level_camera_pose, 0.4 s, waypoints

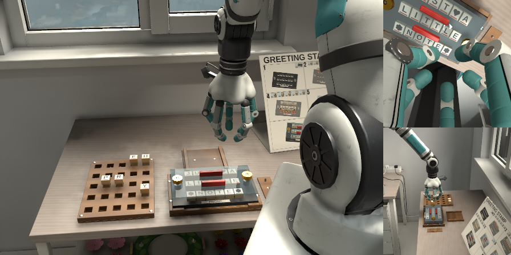R 88 427 761, 0 100 0, 94 0 -35, 40, tips 0 -27 147, 27 -9 147, 16 23 146, -17 23 147, -26 -9 146. Base. Camera 1350, 0 48 88, 100 1 0
R522607440500600500594500465040t500500500i500500500m500500500r500500500l500500500 B500500500

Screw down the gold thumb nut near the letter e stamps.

done
